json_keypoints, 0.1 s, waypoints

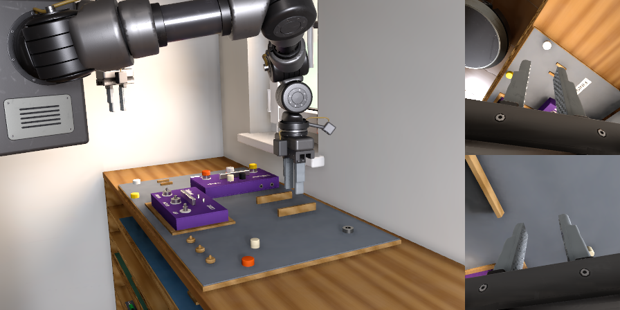R 561 -300 111, -1 0 -100, -31 -95 0, 40. L 450 375 263, 0 0 -100, 99 14 0, 30. Base. Camera -218 -1070 420, 60 77 -21, 78 -62 -4
{"right": {"points": [562.6, -300.0, 231.2, 570.7, -271.3, 111.2, 552.0, -328.5, 111.3]}, "left": {"points": [450.2, 374.9, 383.4, 474.7, 378.4, 263.4, 425.4, 371.4, 263.4]}, "base": [0.0, 0.0, 0.000]}

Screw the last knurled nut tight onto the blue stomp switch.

{"right": {"points": [580.4, -333.1, 230.8, 583.4, -303.0, 110.8, 576.9, -362.8, 110.7]}, "left": {"points": [450.8, 374.6, 382.9, 474.9, 378.5, 262.8, 425.6, 370.9, 263.0]}, "base": [-0.1, 0.0, -0.001]}
